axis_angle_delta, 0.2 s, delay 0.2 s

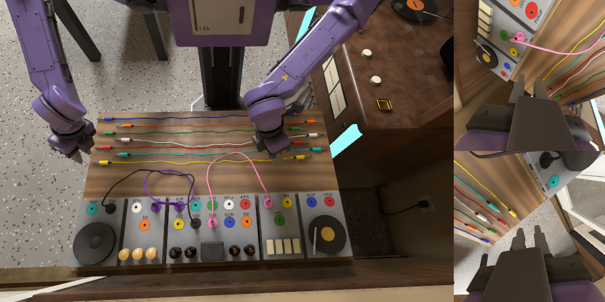R 549 -406 177, 13 -29 -95, 87 -42 25, 23. L 575 141 187, 25 28 -93, -88 -33 -34, 22. Base. Camera 798 -11 802, -37 2 -93, 3 100 2

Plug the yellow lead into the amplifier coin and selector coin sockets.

right position: -3.3 -0.9 -8.2; rotation: -0.76 0.48 0.44 36.9
left position: -5.8 10.2 -7.3; rotation: 0.73 0.60 -0.31 33.6
base: 0.0 0.0 0.0
